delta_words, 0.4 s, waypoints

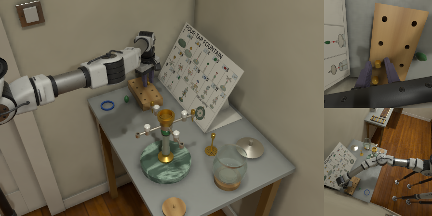R -67 1007 1275, 0 100 -1, -69 0 -72, 30. Base. Camera 1063, 0 67 74, 100 0 0

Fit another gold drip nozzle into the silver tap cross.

R right 0 close 30
